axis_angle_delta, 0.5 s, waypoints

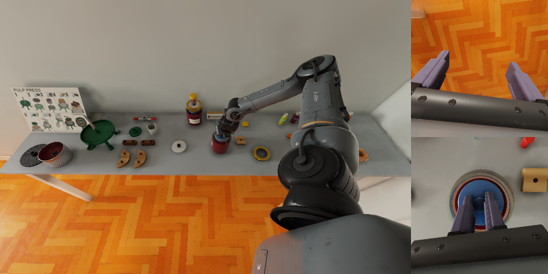R 307 -618 147, 22 -34 -92, -85 -53 0, 20. L 564 343 150, 11 -9 -99, 8 -99 10, 94. Base. Head -68 54. Camera 188 -68 875, 22 -55 -81, -93 -38 0

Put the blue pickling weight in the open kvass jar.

right position: 0.0 0.0 0.0; gripper: 3.1
left position: 0.0 0.0 0.1
base: 0.0 0.0 0.0
